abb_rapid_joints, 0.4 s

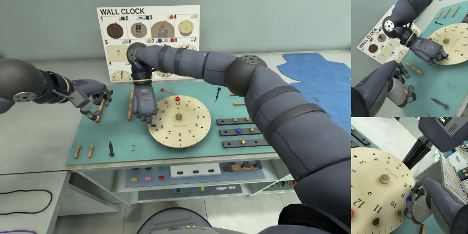R joints 83 2 -92 61 117 -103 -118, 467 26 46, 0 -1 -100, -100 0 0, 5, tips 17 33 106, 18 60 108, 7 45 63, -10 43 56, -22 41 51. L joints 77 62 -71 131 66 -71 42, 454 168 139, 0 0 -100, -88 48 0, 11, tips 17 -29 107, 18 -65 108, 7 -44 74, -10 -41 66, -21 -39 60. Torso joints 674. Camera 122 -9 517, 59 -8 -80, -13 -99 0
T_ROB_R: MoveAbsJ [82.8,1.6,-92.2,60.5,116.9,-103.3,-118.4], vmax, fine, tool0;
T_ROB_R: g_MoveTo 4.5;
T_ROB_R: Set_thumb [17.0,32.8,106.0];
T_ROB_R: Set_index [18.1,60.0,107.9];
T_ROB_R: Set_middle [6.7,44.6,62.9];
T_ROB_R: Set_ring [-9.9,43.0,55.7];
T_ROB_R: Set_little [-21.6,41.4,50.6];
T_ROB_L: MoveAbsJ [76.6,61.8,-70.7,131.1,66.4,-71.3,41.6], vmax, fine, tool0;
T_ROB_L: g_MoveTo 10.7;
T_ROB_L: Set_thumb [17.4,-28.7,106.6];
T_ROB_L: Set_index [17.7,-65.1,107.6];
T_ROB_L: Set_middle [6.5,-43.5,73.9];
T_ROB_L: Set_ring [-9.8,-40.5,66.0];
T_ROB_L: Set_little [-21.2,-38.9,59.6];
Set_torso [674.4];

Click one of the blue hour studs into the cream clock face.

T_ROB_R: MoveAbsJ [84.3,3.8,-92.1,63.4,118.6,-103.2,-116.6], vmax, fine, tool0;
T_ROB_R: g_MoveTo 10.0;
T_ROB_R: Set_thumb [17.1,28.7,106.2];
T_ROB_R: Set_index [18.3,64.1,108.3];
T_ROB_R: Set_ring [-10.0,43.2,55.6];
T_ROB_R: Set_little [-21.3,41.4,50.6];
T_ROB_L: MoveAbsJ [76.6,61.7,-70.8,131.2,66.2,-71.3,41.7], vmax, fine, tool0;
T_ROB_L: g_MoveTo 11.0;
T_ROB_L: Set_thumb [18.0,-28.5,106.6];
T_ROB_L: Set_index [17.7,-65.3,107.7];
T_ROB_L: Set_middle [6.5,-43.5,74.0];
T_ROB_L: Set_ring [-9.9,-40.3,65.6];
T_ROB_L: Set_little [-20.9,-38.8,59.7];
Set_torso [675.9];
